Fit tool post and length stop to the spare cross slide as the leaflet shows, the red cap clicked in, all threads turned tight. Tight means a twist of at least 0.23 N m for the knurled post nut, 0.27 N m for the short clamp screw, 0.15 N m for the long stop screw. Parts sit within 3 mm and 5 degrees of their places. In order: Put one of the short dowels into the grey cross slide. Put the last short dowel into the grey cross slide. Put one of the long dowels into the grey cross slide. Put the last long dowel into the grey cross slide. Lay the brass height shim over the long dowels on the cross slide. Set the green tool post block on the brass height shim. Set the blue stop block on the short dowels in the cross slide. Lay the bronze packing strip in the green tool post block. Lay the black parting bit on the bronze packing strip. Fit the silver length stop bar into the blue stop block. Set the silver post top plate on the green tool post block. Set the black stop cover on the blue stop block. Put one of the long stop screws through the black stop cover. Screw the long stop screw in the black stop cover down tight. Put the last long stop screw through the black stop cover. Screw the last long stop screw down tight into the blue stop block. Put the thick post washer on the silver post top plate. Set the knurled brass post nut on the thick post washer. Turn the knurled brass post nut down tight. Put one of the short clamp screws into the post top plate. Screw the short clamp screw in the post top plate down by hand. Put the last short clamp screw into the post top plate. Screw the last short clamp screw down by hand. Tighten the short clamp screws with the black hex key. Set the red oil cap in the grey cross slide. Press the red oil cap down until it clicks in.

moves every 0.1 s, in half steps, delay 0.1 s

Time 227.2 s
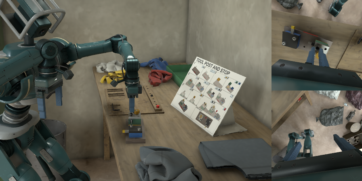C519 R429617538500600500476500403110e370591501 L497657634499600500491500600010e480592707

L514504476500530500500
L508522485500520500500
L499538496
L497528507
L494510513
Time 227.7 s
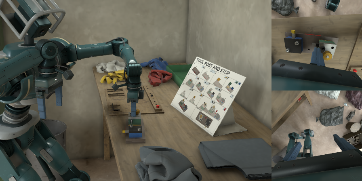C519 R429617538500600500476500403110e370591501 L498662630499600500510500600000e482595702

L476500512
L457500509
L468500501502500500500
L499500492
L527498490
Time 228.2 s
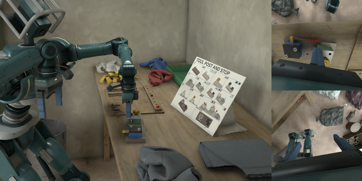C519 R429616538500600500476500403110e370591501 L493662631500600500510500600000e481595705

L538500496
L525500506
L502500512
L474500512
L455500509e496492515
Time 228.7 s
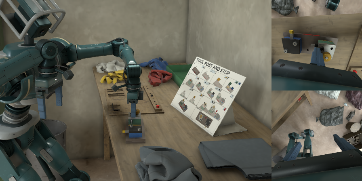C519 R429617538500600500476500403110e370591501 L498662631500600499510501600000e482596704

L466500503e500492498
L499498492e502494488
L527498490
L538500496
L525500506
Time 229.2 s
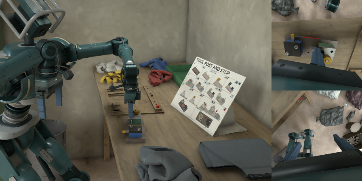C519 R429617538500600500476500403110e370591501 L497662630500600500510500600000e482595703

L502500512
L473500510
L455500507
L464500503
L497500492
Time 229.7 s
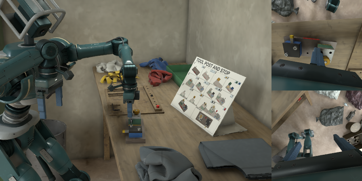C519 R429617538500600500476500403110e370591501 L493662631500600500510500599000e481595705

L527500490
L538500496
L525500506
L502500512
L474500512
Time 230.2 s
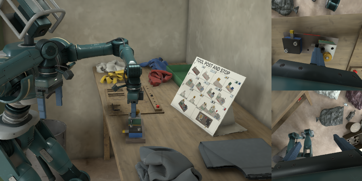C519 R429617538500600500476500403110e370591501 L498662631499600500510500600000e482595703

L455500509
L466500503
L497498492
L525498490
L538500496
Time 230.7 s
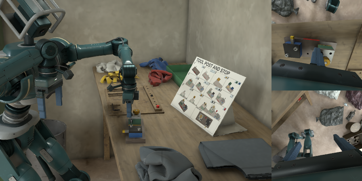C519 R429616538500600500476500403110e370591501 L494662630500600500510500600000e481595704

L525500506
L502500512
L474500512
L455500509e496488513
L468500503e500492498
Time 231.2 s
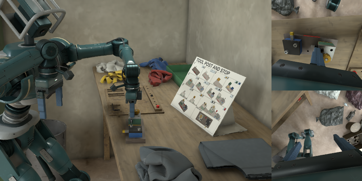C519 R429617538500600500476500403110e370591501 L495662631500600499510501600000e481596705

L495500493e502496488
L505500491e502502490
Le501500494
hold
hold
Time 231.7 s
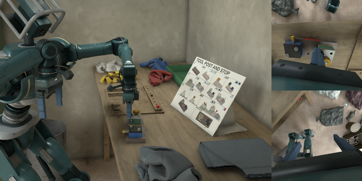C519 R429617538500600500476500403110e370591501 L493662630500600500510500600000e481595703

L520500499
L538500498
L527500504
L502500512
L474500512
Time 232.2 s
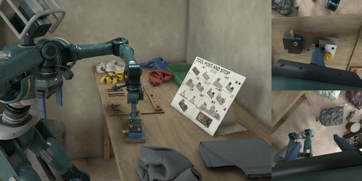C519 R429617538500600500476500403110e370591501 L498662630499600500510500600000e482595703

L455500507
L468500501
L498498490
L523498490
L532500497
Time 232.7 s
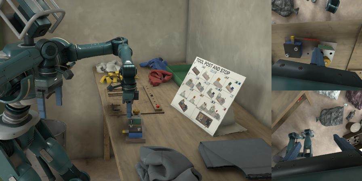C519 R429617538500600500476500403110e370591501 L494662630500600500510500600000e481595704

L519500507
L500500512
L477500510
L463500508
L474500500
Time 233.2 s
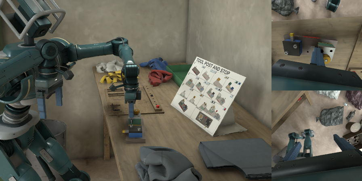C519 R429617538500600500476500403110e370591501 L495662631500600500510500600000e481595704

L500500490
L523500490
L532500497
L519498507
L500500512
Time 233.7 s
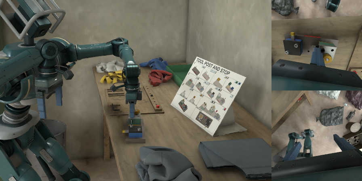C519 R429617538500600500476500403110e370591501 L497662630500600500510500600000e482595703

L477500510
L463500508
L476500500
L499500492
L521500491
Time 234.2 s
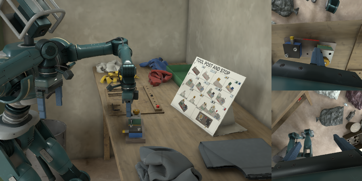C519 R429616538500600500476500403110e370591501 L493662631500600500510500600000e481595705

L532500497
L521500505
L500500510e497490509
L477500512e496492515
L461500508e498498510
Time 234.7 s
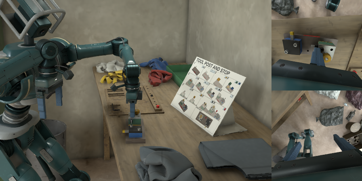C519 R429617538500600500476500403110e370591501 L497662631500600500510500600000e481595704

L468498501e500498500
L487496494502492502500e501494494
L506488497500452502500e499490496
L511484508500416500500
L507486509500434500500
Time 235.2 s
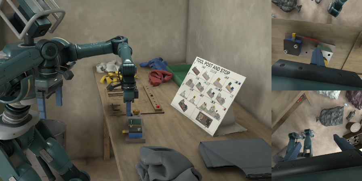C519 R429617538500600500476500403110e370591501 L493660631499600500486500599000e481593704

hold
L502500500500496500500
hold
L500500502500492500516
L505502507500452500500
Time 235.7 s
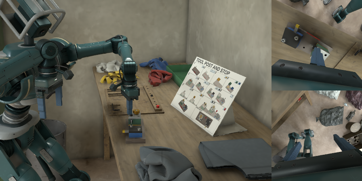C519 R429617538500600500476500403110e370591501 L494659632499600500465500594000e481592705

L510504515500410500500
L510506511500396500500
L505506503500398500500e500494498
L502508500500418500500
L502510498500440498500
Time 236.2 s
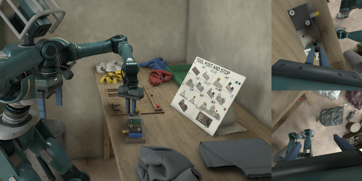C519 R429616538500600500476500403110e370591501 L495660634499600501409499541016e481592706

L502508500500468498500
L500504500
hold
hold
L500500500500500500484
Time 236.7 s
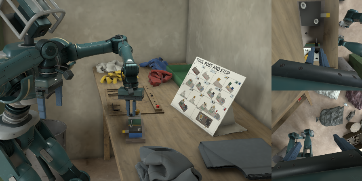C519 R429617538500600500476500403110e370591501 L496662634500600500402500522016e481592706

hold
hold
hold
L502500500500506500500
L500500500500544500500
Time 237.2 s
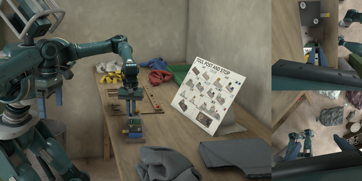C519 R429617538500600500476500403110e370591501 L495662634500600500403500522011e481592706

L498500500500578500500
L500500502500558500500
L502500500500524500500
L502500500
hold
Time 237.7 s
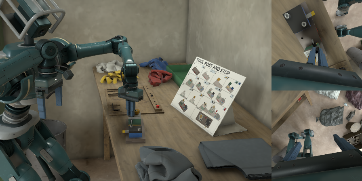C519 R429617538500600500476500403110e370591501 L495662634499600501418499557010e481593706

L502500500500508500500
L500500500500540500500
L500500502500568500500e499496504
L500500502500554500500
L502500500500524498500
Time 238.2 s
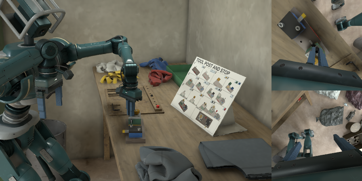C519 R429616538500600500476500403110e370591501 L495662634499600500439499579011e481593707

hold
hold
L500500498500502500513
hold
hold
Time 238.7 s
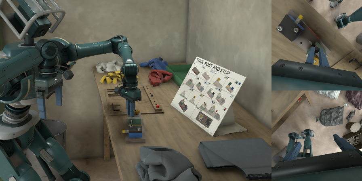C519 R429617538500600500476500403110e370591501 L495662634500600501443499582020e481593707

hold
L500498500
L500492500
L500484502
L503474510500498500500
L507468521500492500500
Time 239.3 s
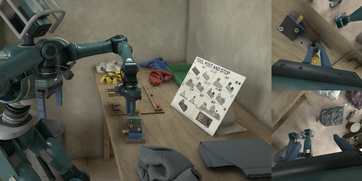C519 R429617538500600500476500403110e370591501 L495660634500600501443499582024e480592707

L513470549500484500500
L522476578500476502500
L529486599500468502500
L532494606500466500500
L531500611500466500500
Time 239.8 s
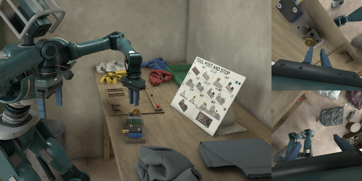C519 R429617538500600500476500403110e370591501 L500653650499600500430499571024e475590720

L533500612502464502500e456506571
L533500610502464502500e457504561
L533500610502464500500e456504555
L533502610502464500500
L533500610500464500500
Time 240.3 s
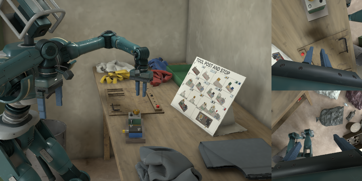C519 R429617538500600500476500403110e370592501 L509653680499600501410498544024e464592739

L533500612500464500500
L533500610502466500500
L533502610502466502500
L533504608502466502500
L530518605502466500500e489502510
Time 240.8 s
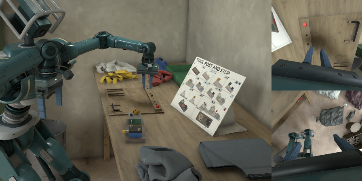C519 R429617538500600500476500403110e370592501 L518653710498600500401498512024e454596748

L529534597502468500500
L521552570502478500500
L513564545502486500500
L507556521
L503538506
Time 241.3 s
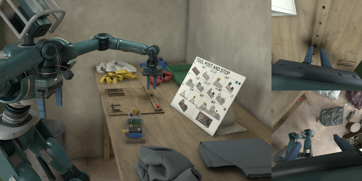C519 R429617538500600500476500403110e370591501 L524664731497600501401497488024e454598749

L502520500
hold
hold
hold
L498500500500498500500
L498502500
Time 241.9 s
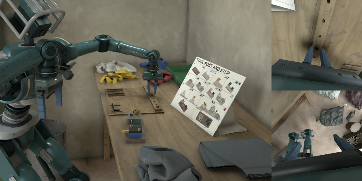C519 R429617538500600500476500403110e370591501 L525669732497600501401497487024e454600749

L500510500
L500520500
L500520500
L500514500
hold
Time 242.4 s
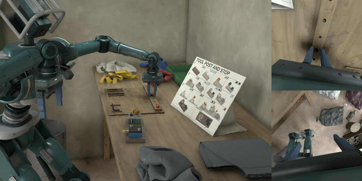C519 R429617538500600500476500403110e370591501 L525672732497600501401497486024e454601749

L500502500
hold
hold
L500500500500500500476
hold
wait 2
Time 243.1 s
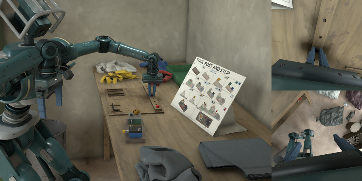C519 R429617538500600500476500403110e370591501 L525673732497600501401497486013e455601748

hold
hold
L500492500
L500478500
L497468490500496500500
L490464473500490500500
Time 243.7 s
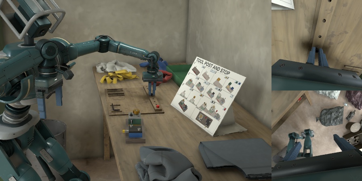C519 R429617538500600500476500403110e370591501 L525670732497600501401497486012e454600749

L484464448500480500500
L476466421500470498500
L469472400500462498500e505486495
L465476390500458500500e514484488
L464480386500456500500e521482481
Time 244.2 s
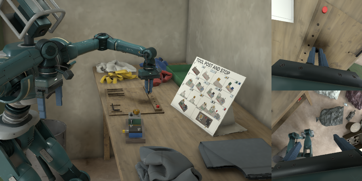C519 R429616538500600500476500403110e370591501 L518661713498600501408499462012e453598749

L462480384500456500500
L462480386500456500500
L465480388498456498500
L465480388498456498500
L462480386500454500500
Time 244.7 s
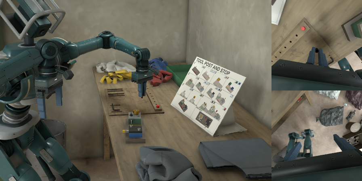C519 R429617538500600500476500403110e370591501 L508656682499600501430500429012e461594742

L464480384500454500500e545474437
L464482386498456500500e544472429
L465488392498458498500
L469498400498460498500
L476514423500468500500
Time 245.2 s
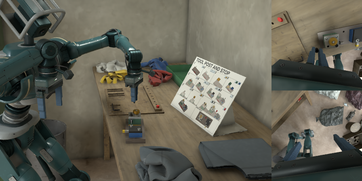C519 R429616538500600500476500403110e370591501 L498652652500600501464500407012e473588725

L485526454500480500500
L493532479
L497528494498498500500
L500518500
hold
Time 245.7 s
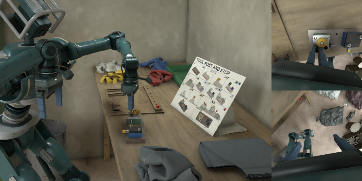C519 R429617538500600500476500403110e370591501 L495658643499600500476500403012e477589715

L500502500
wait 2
L500502500
L502504500
L502508500
L500508500
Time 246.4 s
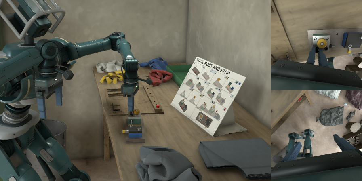C519 R429617538500600500476500403110e370591501 L496659643499600500476500403012e478590715

L500510500
L500510500
hold
hold
L500504500500546500500
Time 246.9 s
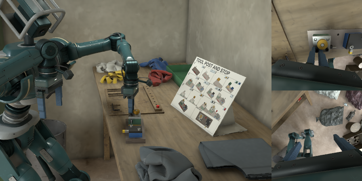C519 R429616538500600500476500403110e370591501 L496661643499600500476500403012e478591715

L500504500500592500500e500502500
L500504500500612500500
L500504500500606500500
L500504500500568500500
L500504500500526498500
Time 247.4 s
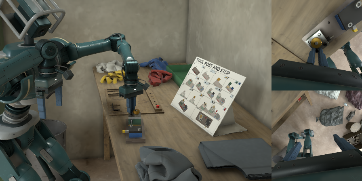C519 R429617538500600500476500403110e370591501 L496661643499600500418499443012e478592715

hold
hold
L500504500500500500510
L500504500500500500507
hold
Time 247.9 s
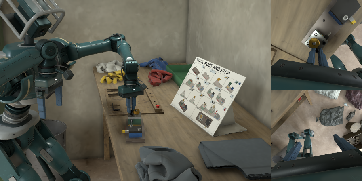C519 R429617538500600500476500403110e370591501 L495661643500600500412500453015e478592715

L500498500
L500494500
L500480500
L500466500
L500474500
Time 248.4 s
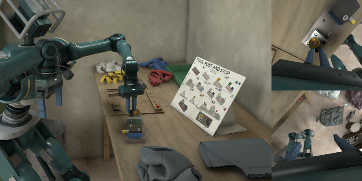C519 R429617538500600500476500403110e370591501 L496660643500600500412500453019e478592715

hold
hold
L495500493500514500481
L488498486500528500500
L483500480500534500500
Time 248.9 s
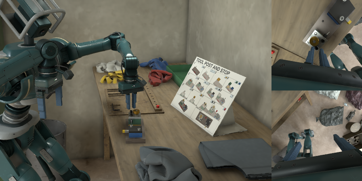C519 R429617538500600500476500403110e370591501 L495656643500600500410500456013e477590715

L483506478500530500500
L488522486500518500500e506504485
L496536499e503508493
L505528505500502500500
L510512511
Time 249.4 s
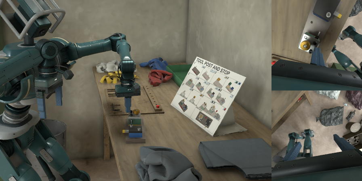C519 R429617538500600500476500403110e370591501 L492660639500600500403500476000e479591712

L502500528
L495500545
L490500530
L492500499
L500500472
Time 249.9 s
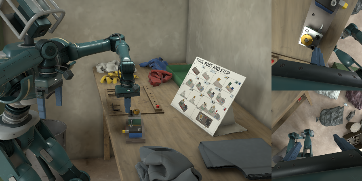C519 R429616538500600500476500403110e370591501 L491662645500600499403499476000e477592718

L510500462
L515500478
L512498502
L501498530
L493500546
